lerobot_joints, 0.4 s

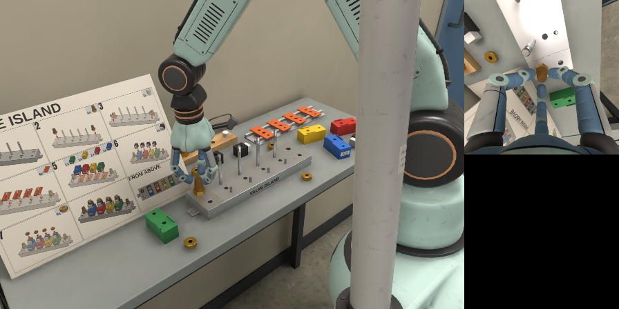R joints -27 21 117 -10 37 -95, 366 178 80, -1 -5 -100, -63 77 -3, 26, tips 0 -21 146, 19 10 146, -19 10 147. Torso joints 280. Base. Camera -241 555 586, 66 -52 -54, -63 -78 -3
{"j1.pos": -26.5, "j2.pos": 20.5, "j3.pos": 117.5, "j4.pos": -9.6, "j5.pos": 37.3, "j6.pos": -95.1, "grip.pos": 19, "thumb_x.pos": 0.0, "thumb_y.pos": -20.8, "thumb_z.pos": 146.0, "index_x.pos": 18.7, "index_y.pos": 10.3, "index_z.pos": 146.3, "middle_x.pos": -18.6, "middle_y.pos": 10.4, "middle_z.pos": 146.7, "t1.pos": 280.0, "forward.pos": 0.0, "left.pos": 0.0, "turn_left.pos": 0.0}

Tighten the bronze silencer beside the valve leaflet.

{"j1.pos": -26.5, "j2.pos": 21.7, "j3.pos": 118.0, "j4.pos": -10.2, "j5.pos": 35.5, "j6.pos": -113.5, "grip.pos": 12, "thumb_x.pos": 0.0, "thumb_y.pos": -16.8, "thumb_z.pos": 147.0, "index_x.pos": 14.7, "index_y.pos": 8.3, "index_z.pos": 147.3, "middle_x.pos": -13.6, "middle_y.pos": 8.4, "middle_z.pos": 146.7, "t1.pos": 280.0, "forward.pos": -0.1, "left.pos": 0.1, "turn_left.pos": 0.0}
